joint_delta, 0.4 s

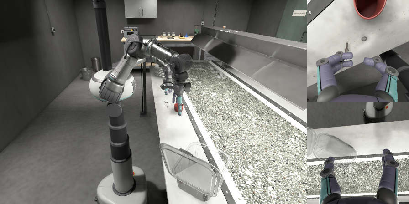R joints 151 -6 -48 89 26 -76 -140, 303 -338 1165, 0 0 -100, 0 100 0, 83, tips 0 -50 96, 8 49 97, -8 49 97. L joints 111 37 64 105 103 74 -64, 339 133 1000, 0 0 -100, -58 -81 0, 16, tips 0 15 82, 8 -13 83, -8 -12 83. Torso joints 384. Camera 172 -917 1492, 6 88 -46, 100 -6 1

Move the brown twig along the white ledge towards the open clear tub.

L459555464496445462371506t500502502i500497501m500497501
